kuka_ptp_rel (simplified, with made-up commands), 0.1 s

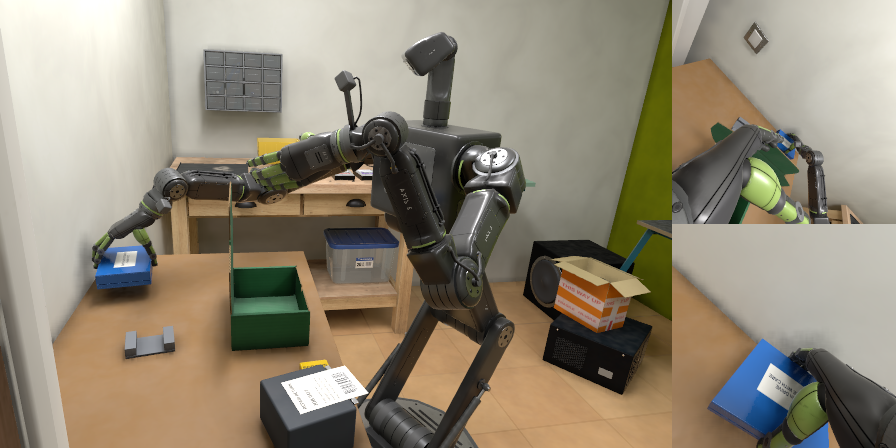R joints 61 26 -38 53 28 -65 28, 708 -322 67, 4 -1 -100, 96 -27 4, 96, tips 16 -13 122, 21 113 119, 4 112 122, -12 112 119, -28 107 101. L joints 56 21 -13 111 71 -85 100, 497 47 392, -7 -99 -14, -91 1 41, 96, tips 15 12 123, 21 -106 124, 4 -106 125, -13 -107 122, -28 -104 102. Torso joints 446. Base. Camera 928 815 547, -57 -76 -32, -81 58 5

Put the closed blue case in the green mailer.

R: PTP_REL {A1 -0.19, A2 0.40, A3 0.11, A4 1.05, A5 0.07, A6 -0.66, A7 0.20}
R: GRIP(95.7)
L: PTP_REL {A1 0.32, A2 0.24, A3 -0.01, A4 -0.28, A5 0.39, A6 -0.32, A7 -0.49}
